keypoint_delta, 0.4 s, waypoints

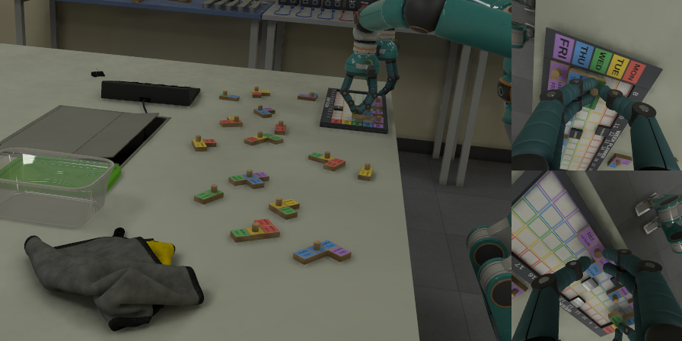R 396 479 1981, 3 100 -2, 77 -3 -64, 16, tips 0 -17 146, 12 16 147, -12 16 147. L 307 487 1795, -1 100 0, -99 -1 -11, 2, tips 0 10 146, 12 -8 147, -12 -10 147. Base. Camera 539, 2 36 93, 100 -7 0

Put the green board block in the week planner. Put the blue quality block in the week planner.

R502458498492499508499501502t500500500i500500500 L500500500505500500496499499t500497499i500502499m500502499
